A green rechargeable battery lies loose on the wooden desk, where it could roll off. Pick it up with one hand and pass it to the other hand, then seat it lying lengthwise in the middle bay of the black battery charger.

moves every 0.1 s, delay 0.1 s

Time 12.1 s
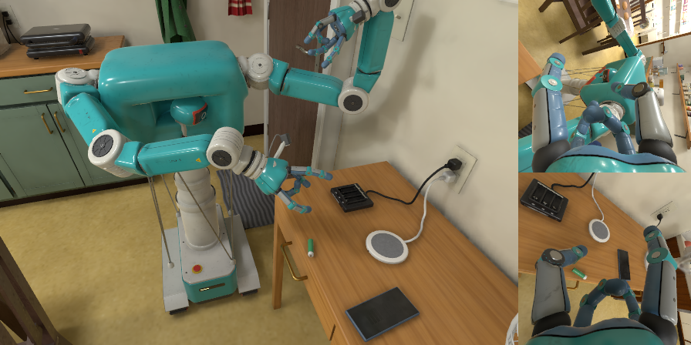C538 R528616376582556490488500401066t500460623i572500623m500540623r517500579e415601400 L534554454417551478466422448030t500521623i573500623m500478623r517500579e577599477

R500511501e500514498 L499510500e504509512
R500518500e499521497 L500517500e505516512
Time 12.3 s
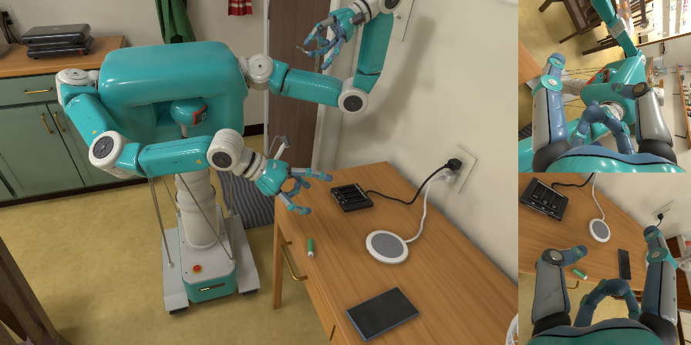C538 R528619377582556490488500401066t500460623i572500623m500540623r517500579e415603400 L534557454417551478466422448030t500521623i573500623m500478623r517500579e578601479

R499523500e499525496 L500522500e504521511
R499524500e499526497 L499523501500500500500e503523509
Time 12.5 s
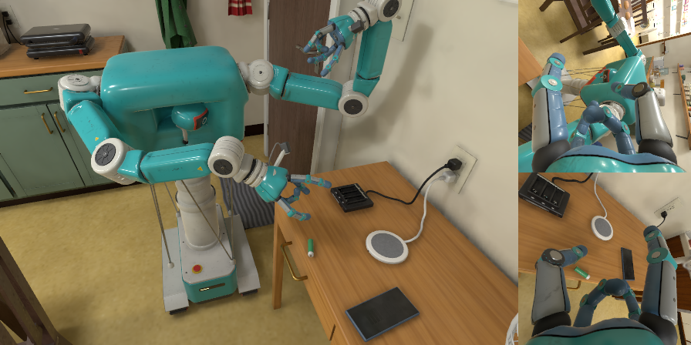C538 R528624376582556490488500401066t500460623i572500623m500540623r517500579e415609399 L534562453417551478466422448030t500521623i573500623m500478623r517500579e578606482

R500521501e500524497 L499520501e503520507
R500520501e500523496 L500520501e503520505
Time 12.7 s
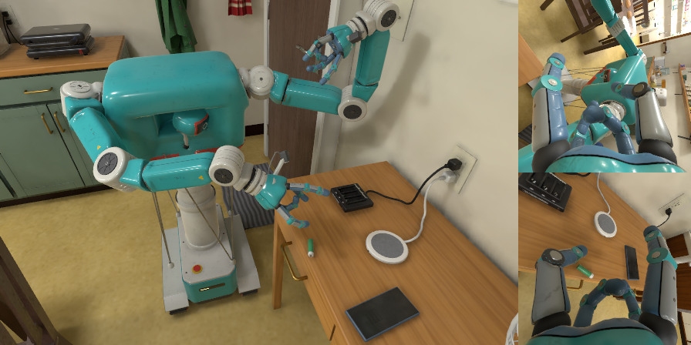C538 R528630376582556490488500401066t500460623i572500623m500540623r517500579e415614399 L534567453417551478466422448030t500521623i573500623m500478623r517500579e579610483

R500519501e500523495 L500519501e502520504
R500519501e500523495 L500519501e502520503
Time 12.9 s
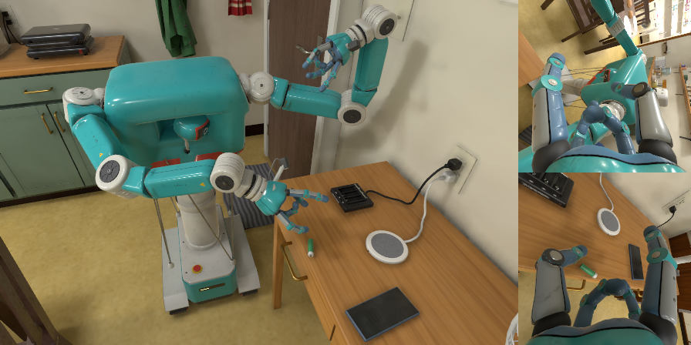C538 R528634376582556490488500401066t500460623i572500623m500540623r517500579e415620398 L534572453417551478466422448030t500521623i573500623m500478623r517500579e580615484

R499518501e500523495 L500519501e502520503
R499517500e500522495 L499518501e502519503
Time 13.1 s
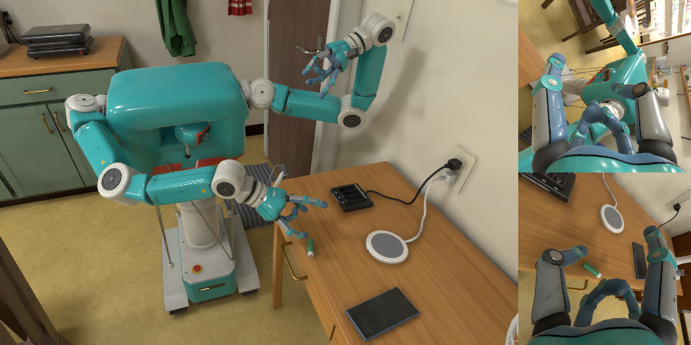C538 R528638376582556490488500401066t500460623i572500623m500540623r517500579e415622397 L534575453417551478466422448030t500521623i573500623m500478623r517500579e580617484

R500516500e500521495 L499516501e502517503
R500514501e500521495 L499515502e503516502
